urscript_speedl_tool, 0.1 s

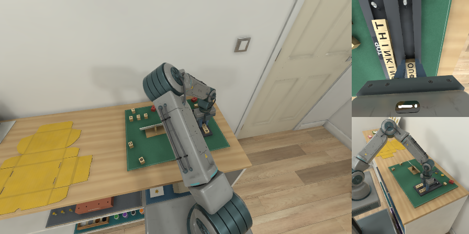R 161 673 582, 6 100 -1, 95 -5 29, 25. Base. Camera 719, 0 72 69, 100 0 0

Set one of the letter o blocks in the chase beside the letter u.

speedl(in_tool([0.003, 0.007, 0.014, 0.15, 0.06, -0.01]), a=5)
rq_move(216)
set_base([0.000, 0.000, 0.00])
